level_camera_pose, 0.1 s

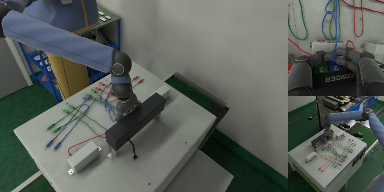R -2 784 576, 13 96 23, 64 -26 73, 2, tips 0 -16 159, 15 8 162, -15 9 160. Base. Camera 887, 7 74 67, 100 -9 0
R499696394513596523564474573002t500500500i500500500m500500500 B500500500

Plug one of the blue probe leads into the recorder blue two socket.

R500696393507596528565474571000t500521486i500481488m500485491
